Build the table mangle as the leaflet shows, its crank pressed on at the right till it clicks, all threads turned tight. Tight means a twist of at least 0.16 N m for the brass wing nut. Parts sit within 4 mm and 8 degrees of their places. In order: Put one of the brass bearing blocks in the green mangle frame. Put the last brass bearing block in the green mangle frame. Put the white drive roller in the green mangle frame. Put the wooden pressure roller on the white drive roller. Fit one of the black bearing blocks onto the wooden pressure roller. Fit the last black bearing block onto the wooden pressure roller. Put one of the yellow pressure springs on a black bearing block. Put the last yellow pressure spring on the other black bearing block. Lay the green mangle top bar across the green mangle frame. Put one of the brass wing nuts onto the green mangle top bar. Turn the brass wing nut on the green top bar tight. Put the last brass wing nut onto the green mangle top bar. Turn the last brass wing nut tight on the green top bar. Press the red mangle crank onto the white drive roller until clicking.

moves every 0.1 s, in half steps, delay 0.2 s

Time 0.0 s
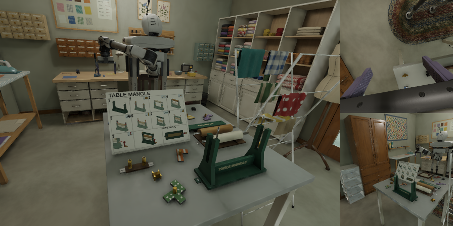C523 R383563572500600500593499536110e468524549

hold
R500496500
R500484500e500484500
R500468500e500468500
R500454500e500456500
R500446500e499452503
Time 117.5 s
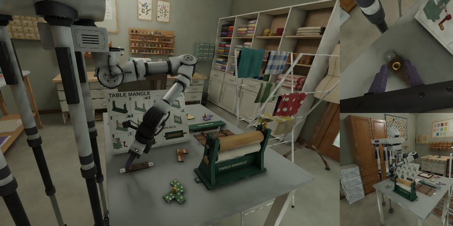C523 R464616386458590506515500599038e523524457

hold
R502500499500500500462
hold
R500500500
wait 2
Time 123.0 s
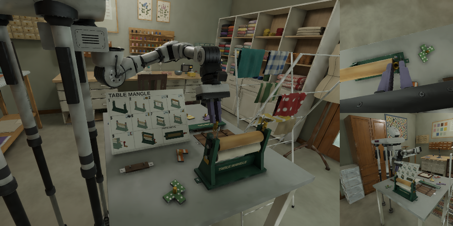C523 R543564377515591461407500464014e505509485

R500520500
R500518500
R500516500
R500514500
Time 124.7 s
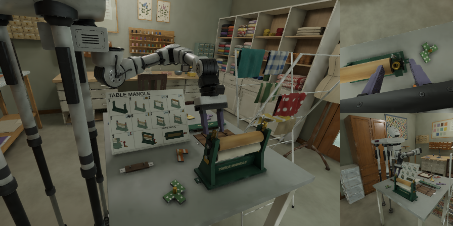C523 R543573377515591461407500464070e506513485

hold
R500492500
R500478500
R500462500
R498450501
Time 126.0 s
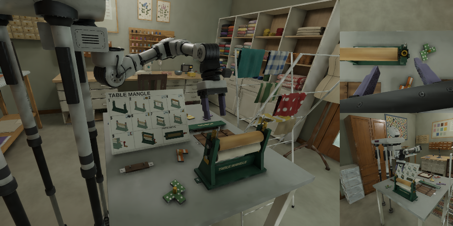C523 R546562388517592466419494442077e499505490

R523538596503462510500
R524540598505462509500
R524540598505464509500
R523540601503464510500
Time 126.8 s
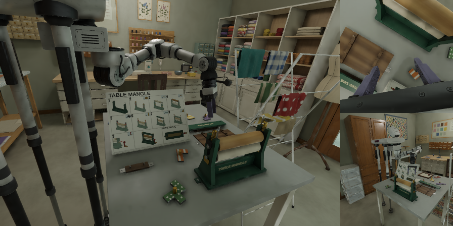C523 R556578430518596481463489408077e482508505

R521538597505464509500
R521536597506464511500
R519536598504464512500
R519536596504466512500
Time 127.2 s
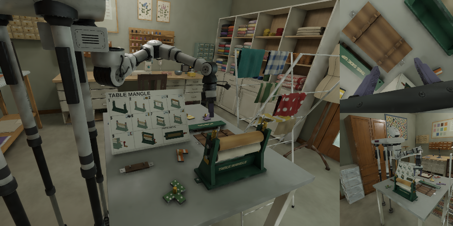C523 R560586450515598489489490401077e479510507

R518538595506466512500
R518536592506466512500
R517534586506468511500
R515530576506472511500
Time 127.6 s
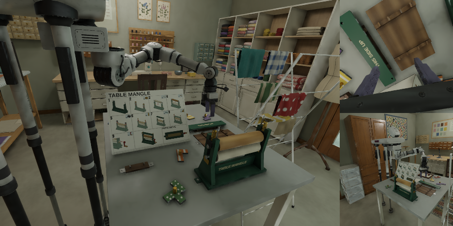C523 R564594470508600495515494401077e480513508

R510526562505478509500
R509520547504484507500
R505514531503490505500
R503506514
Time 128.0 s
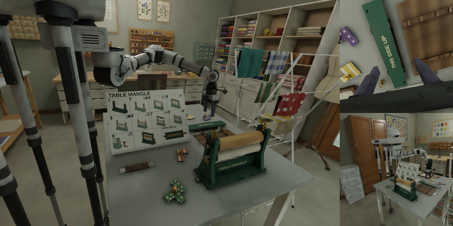C523 R567600485501600499533498406077e482517507

hold
hold
hold
R497526499
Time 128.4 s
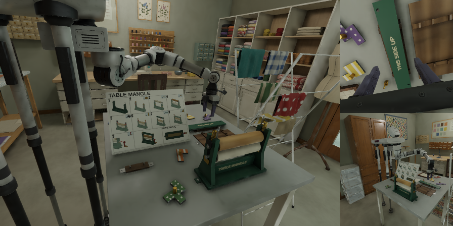C523 R568601488500600500536500407077e483517507

R497552499500498500500
R497570499
R498572501
R497568499
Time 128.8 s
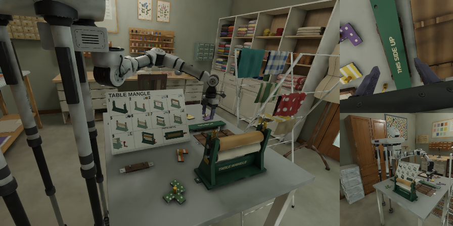C523 R567610488499600500537500407077e484522507

R499556498
R500544500
R500532500
R501518502
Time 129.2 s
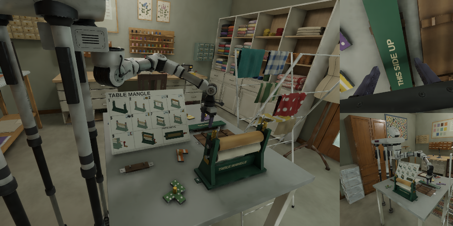C523 R567622487499600500537500407077e486528507

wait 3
R500500500500500500460
R500500500500500500460
R500500500500500500460
hold
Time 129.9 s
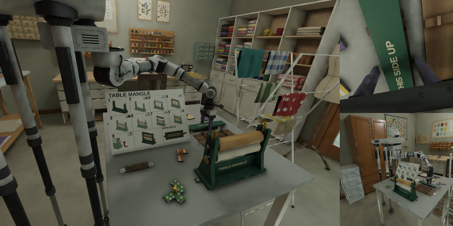C523 R567624488500600500537500407077e486530506

R500500500500500500460
R500500500500500500460
R500500500500500500490
R500500500500500500490
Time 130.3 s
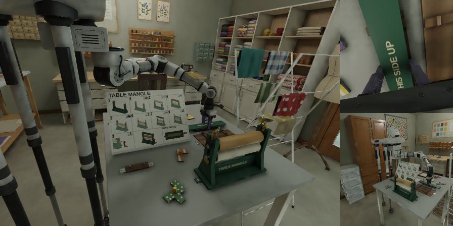C523 R567624488500600500537500407054e486530506

R500488500500500500490
R500468500
R505444488502502499500
R513424468505504497500
R523420445508504498500
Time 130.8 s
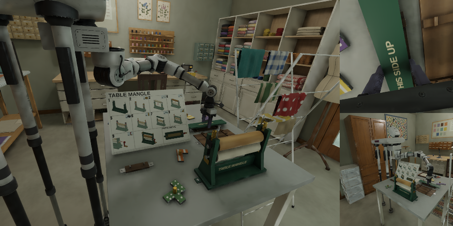C523 R567619487500600500536500407054e486527507

R527428427508502498500
R530436415505502497500
R528438411504502495500
R524440411502502495500
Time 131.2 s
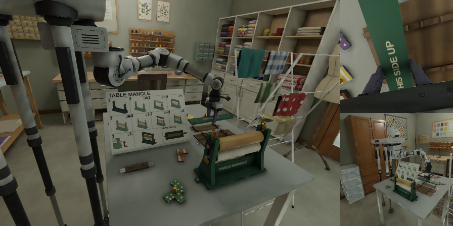C523 R572606476501600505535504406054e489519503

R518438409502502495500
R513438408
R510436407501500497500
R505436410501500497500
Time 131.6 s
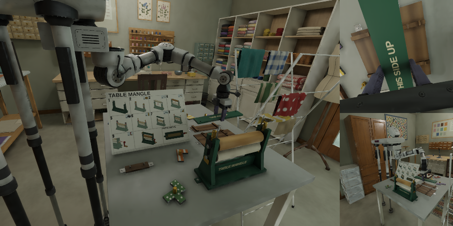C523 R576594457505600507534505406054e496512495

R500434410500500496500e522484468
R497432411e522496473
R493434413499500498500e521494471
R490434411499500498500e525498469
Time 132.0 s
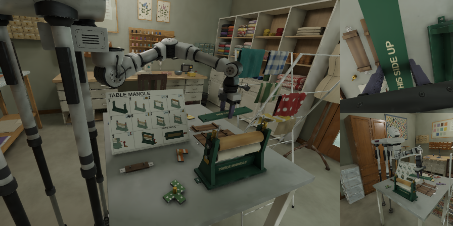C523 R577579436507599507534504406054e502506486

R485436411497498499500e525496466
R483440407
R482444405496498502500
R483454403496500505500e535510450
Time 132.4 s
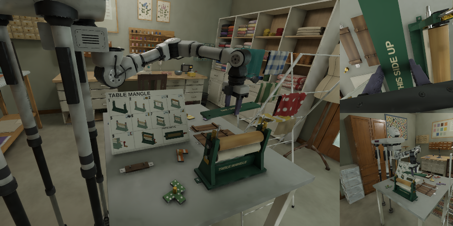C523 R575568420508600506535503406054e506505481

R489470404494500505500e539524448
R497488411493500508500
R503500424495498507500
R505506441497498506500
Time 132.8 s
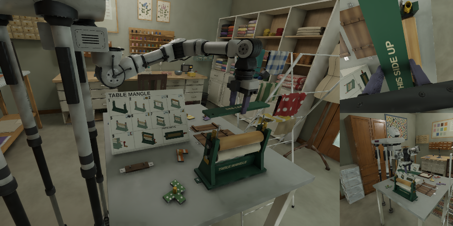C523 R572560400505600503536501407054e513506471

R506508459497500504500
R504506478496500502500
R502502490498500501500
hold
